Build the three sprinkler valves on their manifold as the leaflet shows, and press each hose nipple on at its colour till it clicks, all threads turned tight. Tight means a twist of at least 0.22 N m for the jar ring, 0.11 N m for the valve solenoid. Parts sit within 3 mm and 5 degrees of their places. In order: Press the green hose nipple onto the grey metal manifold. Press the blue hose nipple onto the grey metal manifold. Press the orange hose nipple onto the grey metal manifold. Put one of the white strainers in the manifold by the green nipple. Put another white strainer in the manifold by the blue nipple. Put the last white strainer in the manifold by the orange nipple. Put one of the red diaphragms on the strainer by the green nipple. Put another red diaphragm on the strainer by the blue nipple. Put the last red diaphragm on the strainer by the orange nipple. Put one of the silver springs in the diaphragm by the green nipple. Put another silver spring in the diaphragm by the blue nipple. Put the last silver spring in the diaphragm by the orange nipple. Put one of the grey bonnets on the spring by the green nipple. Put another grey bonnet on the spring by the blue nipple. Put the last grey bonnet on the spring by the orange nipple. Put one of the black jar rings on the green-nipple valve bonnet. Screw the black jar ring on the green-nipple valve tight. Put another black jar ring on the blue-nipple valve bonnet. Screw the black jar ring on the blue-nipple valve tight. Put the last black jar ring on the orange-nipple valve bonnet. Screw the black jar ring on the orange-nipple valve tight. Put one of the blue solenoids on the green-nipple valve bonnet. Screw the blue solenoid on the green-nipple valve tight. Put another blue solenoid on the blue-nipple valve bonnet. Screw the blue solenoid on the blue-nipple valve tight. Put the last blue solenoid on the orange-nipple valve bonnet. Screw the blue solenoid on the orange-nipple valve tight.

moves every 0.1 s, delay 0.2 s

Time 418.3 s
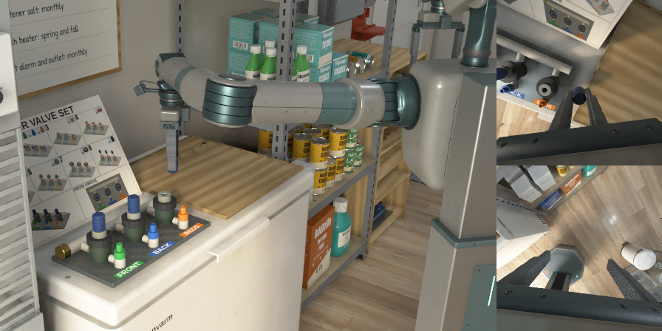C523 R650636767500600500598500522128e732590763 L455680653500600500495500600027e498607576

L498499465500487500500
L499499480
hold
hold
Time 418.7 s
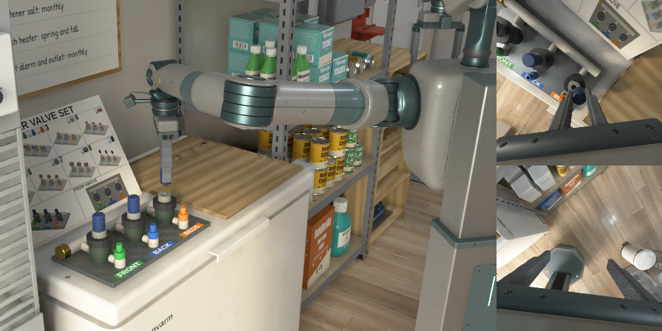C523 R650636767500600500598500522128e732590763 L454680637500600500475500597027e505604569

hold
hold
L501505499
L501512499
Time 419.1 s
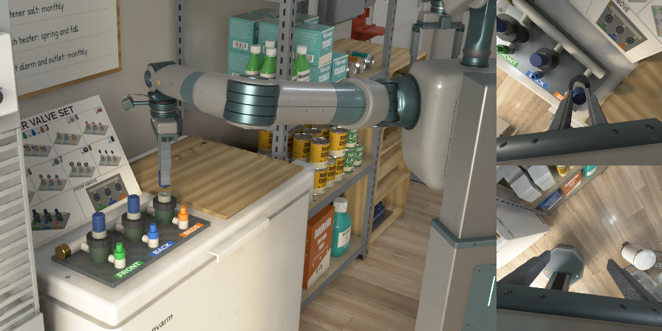C523 R650636767500600500598500522128e732590763 L453680636500600500474500597027e505604569

L501515499
L501512499e498507500
hold
L501501499
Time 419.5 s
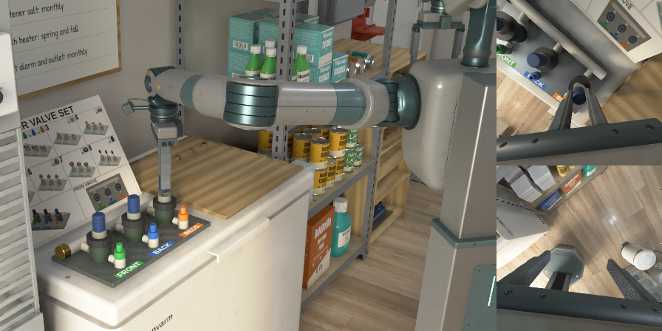C523 R650636767500600500598500522128e732590763 L453684636500600500474500597027e504605569

hold
hold
L501501499500522501500
L501501499500545501500
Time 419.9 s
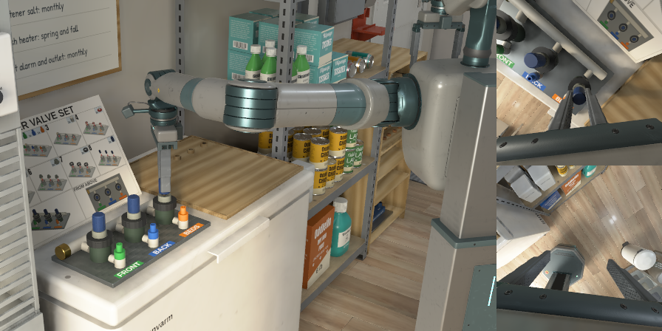C523 R650636767500600500598500522128e732590763 L453685636500600500475500597027e504606569

L501501499500561500500e499508499
L501501499500565500500
L501501499500566500500
L501501500500567500500e499509499
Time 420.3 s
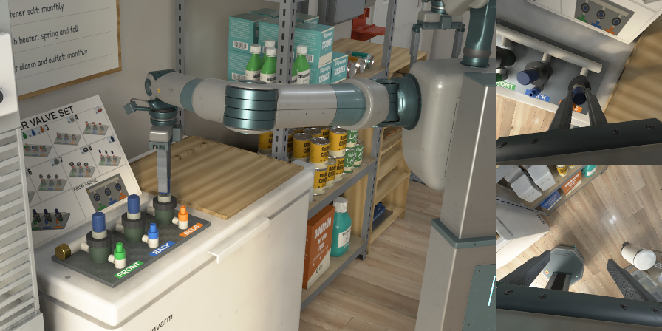C523 R650636767500600500598500522128e732590763 L453685636500600500528500596027e504608568

L501501500500567500500
L502501500500566500500
L502501500500566500500e500509498
L502501500500566500500
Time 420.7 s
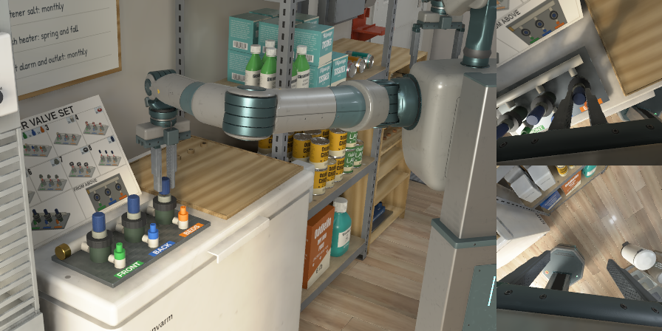C523 R650636767500600500598500522128e732590763 L453685636500600500585500553027e504610568

L502501500500566500500
L502501500500566500500e499505500
L502501500500567500500
L502501500500567500500e498508501
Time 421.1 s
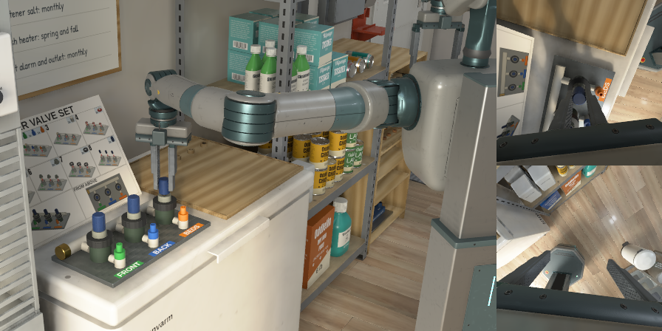C523 R650636767500600500598500522128e732590763 L453685636500600500596500473027e504612568

L502501500500566500500
L502501500500566500500
L502501500500566500500e499506500
L502501499500566500500
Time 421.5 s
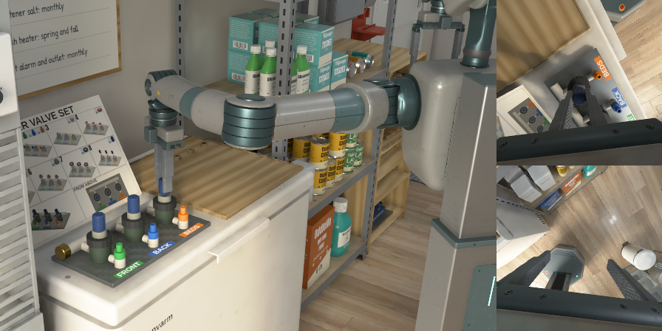C523 R650636767500600500598500522128e732590763 L453685636500600500545500411027e504614568

L502501499500566500500e499508500
L502501499500563500500
L502501499500544500500
hold
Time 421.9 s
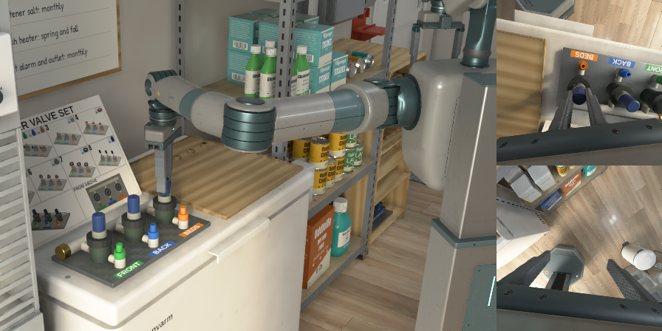C523 R650636767500600500598500522128e732590763 L453685636500600500455500411027e504617567

hold
hold
hold
L502500499500500500511
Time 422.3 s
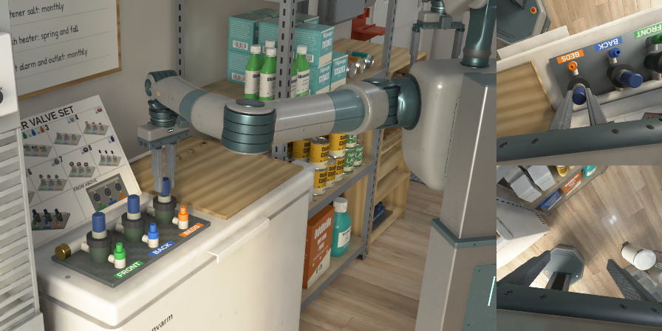C523 R650636767500600500598500522128e732590763 L453685636500600500432500427027e504617567

L502498499500497500500
L502498499500478500500
L502497499500456500500e500498500
L502498499500441500500
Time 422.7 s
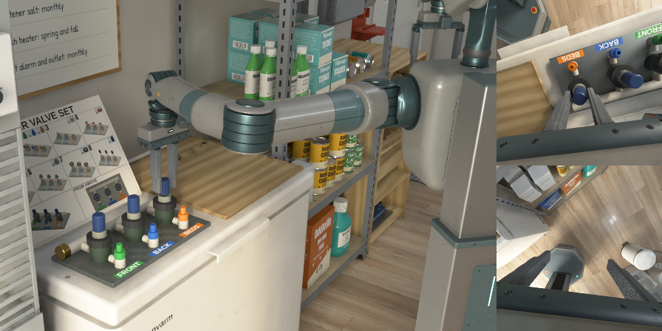C523 R650636767500600500598500522128e732590763 L453685636500600500438500421038e504616567

L501498499500437500500e500498500
L501499499500436500500
L501499500500436500500
L501499500500435500500e499494502
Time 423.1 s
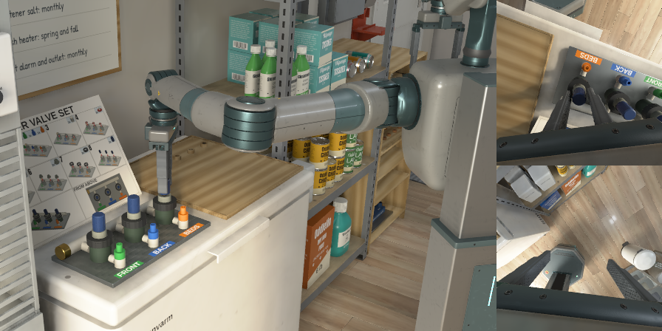C523 R650636767500600500598500522128e732590763 L453685636500600500510500401038e504615567

L501499499500435500500
L501498499500435500500e500498500
L501498499500436500500
L501499499500436500500
